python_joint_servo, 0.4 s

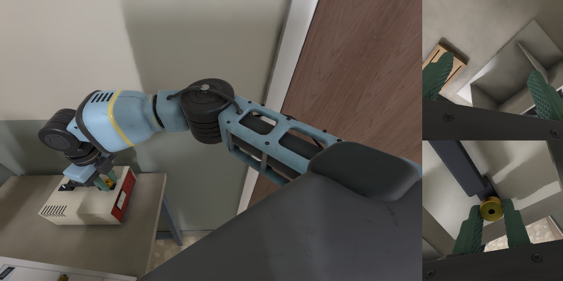R joints 104 -8 -102 57 96 -80 21, 513 81 117, 0 0 -100, 69 -72 0, 25. L joints 128 79 -87 123 109 -109 48, 328 381 322, 0 0 -100, 0 -100 0, 90. Torso joints 489. Base. Camera 121 -42 565, 61 -36 -70, -51 -86 0
right.servo_j([1.822, -0.135, -1.777, 0.996, 1.683, -1.401, 0.361])
right.gripper.move(0.025)
left.servo_j([2.232, 1.380, -1.514, 2.146, 1.898, -1.905, 0.829])
left.gripper.move(0.090)
torso.move(0.489)
base.move(0.000, 0.000, 0.000)

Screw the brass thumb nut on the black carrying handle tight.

right.servo_j([1.846, -0.152, -1.819, 0.986, 1.731, -1.379, 1.092])
right.gripper.move(0.000)
left.servo_j([2.234, 1.380, -1.512, 2.146, 1.899, -1.906, 0.829])
